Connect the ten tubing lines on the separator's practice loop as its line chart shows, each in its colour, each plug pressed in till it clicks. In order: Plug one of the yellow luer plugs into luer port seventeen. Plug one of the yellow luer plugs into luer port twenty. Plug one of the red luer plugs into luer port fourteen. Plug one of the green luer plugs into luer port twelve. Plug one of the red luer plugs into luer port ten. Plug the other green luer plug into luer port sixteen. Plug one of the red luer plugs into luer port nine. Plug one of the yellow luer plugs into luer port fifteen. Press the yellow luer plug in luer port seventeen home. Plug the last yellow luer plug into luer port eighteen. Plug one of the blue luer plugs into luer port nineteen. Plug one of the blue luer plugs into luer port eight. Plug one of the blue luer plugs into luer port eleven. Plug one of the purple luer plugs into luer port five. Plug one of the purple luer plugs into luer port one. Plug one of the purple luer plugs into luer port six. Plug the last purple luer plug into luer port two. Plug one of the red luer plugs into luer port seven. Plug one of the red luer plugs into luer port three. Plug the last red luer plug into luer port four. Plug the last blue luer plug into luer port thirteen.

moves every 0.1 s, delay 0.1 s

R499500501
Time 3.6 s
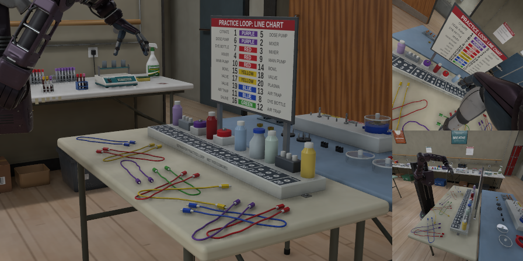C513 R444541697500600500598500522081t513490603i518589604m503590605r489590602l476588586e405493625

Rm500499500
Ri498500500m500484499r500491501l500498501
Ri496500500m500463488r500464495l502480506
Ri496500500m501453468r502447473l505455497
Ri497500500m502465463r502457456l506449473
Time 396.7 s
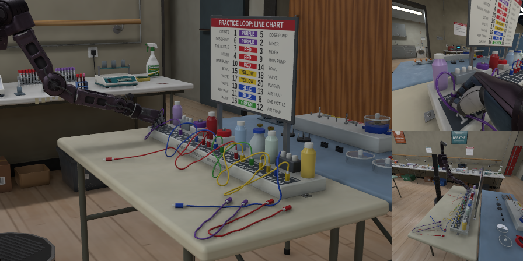C513 R461623794540572558591480463000t521536602i513551606m505538553r491536547l482535543e362576761

R495508504
hold
hold
R496508504
hold
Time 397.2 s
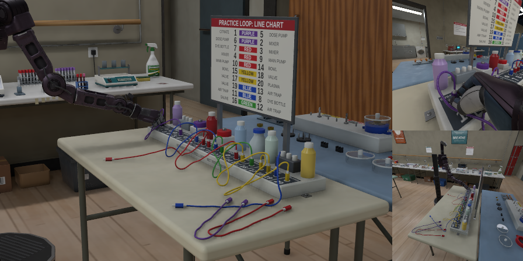C513 R461623794540572557591480463000t522537602i513552606m505538553r491536547l482535543e361576762

hold
Ri507465482
hold
hold
R498507503
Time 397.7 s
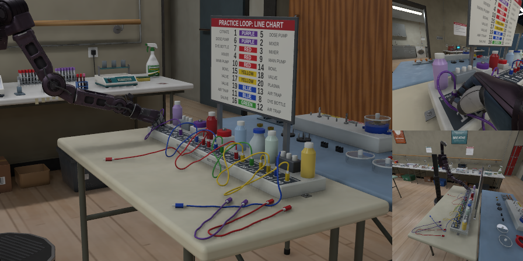C513 R461623794540572557591480463000t522538601i513553607m505538553r491536547l482535543e361576762

R499505503
R499504503
R499503503
hold
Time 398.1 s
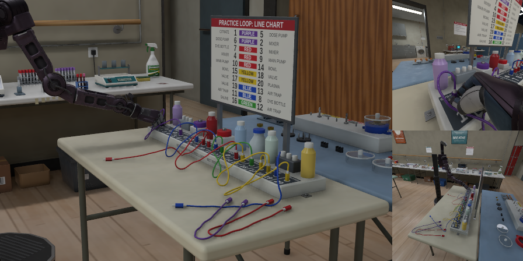C513 R461623794539572557591480463000t522538601i513553607m505538553r491536547l482535543e361576761

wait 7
Rt498520490i507466482
R498502502t496510495i505476489m500499502r500499502l500500501
Rt493494501i501494497m500499506r501497504l500499503
R498501503t492486503i500504499m500498507r500498507l501498506
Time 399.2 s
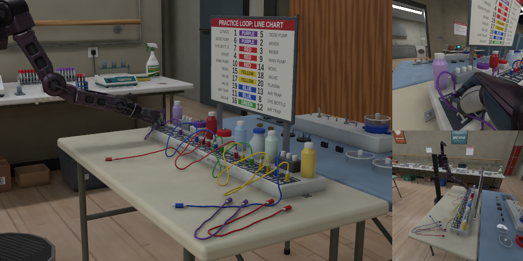C513 R461623794539572557591480463000t522537602i513552606m505537553r491536548l482535543e361576761

Rt491486502i500506499m500500507
Rt492488501
R499499500t496495500m500500502r500500502
Rt497496500m500500501l500500501
